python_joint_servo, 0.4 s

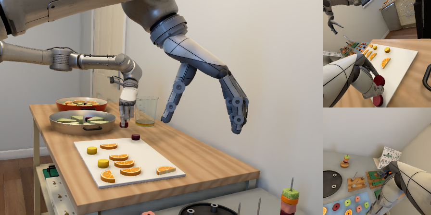R joints -5 95 25 89 -110 83 -139, 502 -663 272, 0 0 -100, 71 -71 0, 104, tips 9 -10 133, 25 112 135, 7 113 135, -11 113 131. L joints 77 37 -65 80 115 -75 -64, 647 29 87, 0 1 -100, 46 89 1, 17, tips 15 -28 134, 16 -73 135, 7 -48 75, -11 -44 67. Torso joints 715. Base. Camera 187 -1065 385, 49 85 -19, 87 -49 7
right.servo_j([-0.089, 1.656, 0.444, 1.549, -1.924, 1.443, -2.420])
right.gripper.move(0.104)
right.move_thumb(0.009, -0.010, 0.133)
right.move_index(0.025, 0.112, 0.135)
right.move_middle(0.007, 0.113, 0.135)
right.move_ring(-0.011, 0.113, 0.131)
left.servo_j([1.335, 0.637, -1.141, 1.404, 2.007, -1.306, -1.112])
left.gripper.move(0.017)
left.move_thumb(0.015, -0.028, 0.134)
left.move_index(0.016, -0.073, 0.135)
left.move_middle(0.007, -0.048, 0.075)
left.move_ring(-0.011, -0.044, 0.067)
torso.move(0.715)
base.move(0.000, 0.000, 0.000)

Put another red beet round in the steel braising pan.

right.servo_j([-0.087, 1.656, 0.442, 1.547, -1.923, 1.443, -2.421])
left.servo_j([1.280, 0.869, -1.098, 1.601, 2.078, -1.346, -1.138])
left.gripper.move(0.002)
left.move_thumb(0.016, -0.039, 0.131)
left.move_index(0.018, -0.062, 0.133)
left.move_middle(0.007, -0.048, 0.071)
left.move_ring(-0.011, -0.045, 0.063)
